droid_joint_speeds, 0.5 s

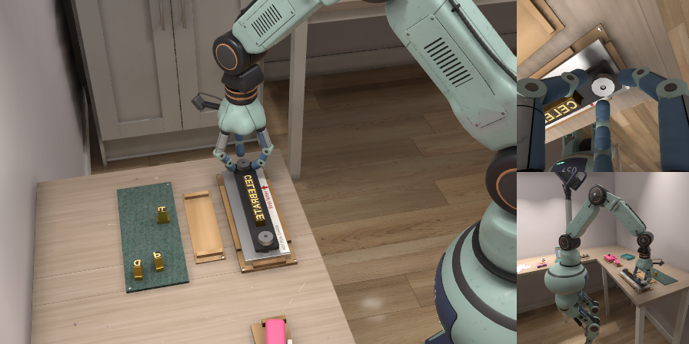R joints 30 33 99 7 41 102, 429 -257 63, 0 1 -100, -73 -68 -1, 38, tips 0 -27 147, 24 13 147, -23 14 147. Torso joints 263. Base. Camera 320 775 922, 6 -76 -65, -100 -7 0

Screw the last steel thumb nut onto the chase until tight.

[0.03, -0.30, -0.13, -0.04, 0.42, 0.04, 0.51, 0.000, -0.018, 0.000, 0.016, 0.010, 0.000, -0.016, 0.010, 0.000, 0.000, 0.000, 0.000, 0.000]
